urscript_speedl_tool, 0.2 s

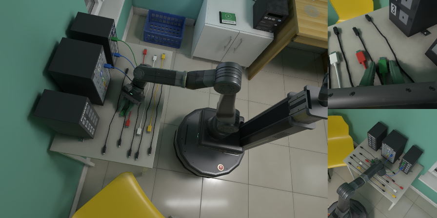R -92 955 353, -43 62 -65, -83 0 55, 30. Base. Camera 1754, 11 93 36, 99 -11 0

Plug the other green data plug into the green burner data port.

speedl(in_tool([0.004, 0.002, -0.001, 0.00, 0.00, 0.00]), a=5)
rq_move(255)
set_base([0.000, 0.000, 0.00])
